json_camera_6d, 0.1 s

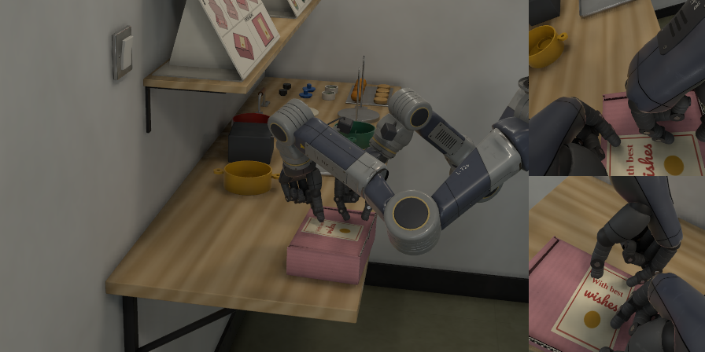R 184 76 1782, 4 99 10, -96 1 29, 11, tips 15 28 125, 15 65 126, 6 43 74, -10 40 66, -21 39 60. L 108 73 1776, 27 94 18, 11 16 -98, 23, tips 15 -20 124, 15 -73 125, 7 -43 74, -10 -40 66, -22 -39 60. Base. Camera 799, 2 -93 -36
{"right": {"position": [0.184, 0.076, 1.782], "rotation": [-0.290, 0.104, -0.951, -0.956, 0.012, 0.293], "gripper": 0.011, "thumb": [0.015, 0.028, 0.125], "index": [0.015, 0.065, 0.126], "middle": [0.006, 0.043, 0.074], "ring": [-0.010, 0.040, 0.066], "little": [-0.021, 0.039, 0.060]}, "left": {"position": [0.108, 0.073, 1.776], "rotation": [0.956, -0.288, 0.061, 0.111, 0.159, -0.981], "gripper": 0.023, "thumb": [0.015, -0.020, 0.124], "index": [0.015, -0.073, 0.125], "middle": [0.007, -0.043, 0.074], "ring": [-0.010, -0.040, 0.066], "little": [-0.022, -0.039, 0.060]}, "base": [0.000, 0.000, 0.000]}

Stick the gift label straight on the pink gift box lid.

{"right": {"position": [0.176, 0.085, 1.789], "rotation": [-0.291, 0.102, -0.951, -0.956, 0.011, 0.293], "gripper": 0.011, "thumb": [0.015, 0.028, 0.125], "index": [0.015, 0.065, 0.126], "middle": [0.006, 0.044, 0.073], "ring": [-0.010, 0.040, 0.066], "little": [-0.021, 0.039, 0.060]}, "left": {"position": [0.101, 0.082, 1.783], "rotation": [0.956, -0.287, 0.061, 0.111, 0.159, -0.981], "gripper": 0.023, "thumb": [0.015, -0.019, 0.124], "index": [0.015, -0.073, 0.125], "middle": [0.007, -0.043, 0.074], "ring": [-0.010, -0.040, 0.066], "little": [-0.021, -0.039, 0.059]}, "base": [0.000, 0.000, 0.000]}
